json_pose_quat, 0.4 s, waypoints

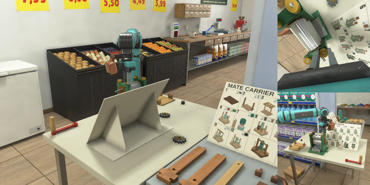R 698 -353 1037, 0 0 -100, 100 7 0, 25. Base. Camera 1889 -863 1401, -85 42 -31, 44 90 0
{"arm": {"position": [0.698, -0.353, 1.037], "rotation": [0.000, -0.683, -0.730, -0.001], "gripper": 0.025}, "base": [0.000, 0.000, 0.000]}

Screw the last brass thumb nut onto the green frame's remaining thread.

{"arm": {"position": [0.698, -0.355, 1.038], "rotation": [0.000, -0.958, -0.285, -0.001], "gripper": 0.000}}
